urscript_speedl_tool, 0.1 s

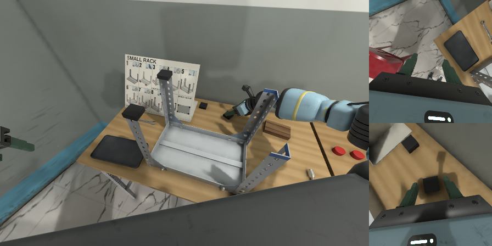R 261 529 554, -43 77 47, 74 0 67, 63. L -473 334 186, -14 94 32, 91 -1 42, 63. Base. Head -10 49. Camera 576, 0 75 66, 100 0 0

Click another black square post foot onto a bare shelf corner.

speedl(in_tool([-0.004, 0.001, 0.003, -0.03, -0.02, 0.03]), a=5) # right
rq_move(108) # right
speedl(in_tool([0.000, 0.000, 0.000, 0.00, 0.00, 0.00]), a=5) # left
rq_move(108) # left
set_base([0.000, 0.000, 0.00])
set_head([0.00, 0.00])
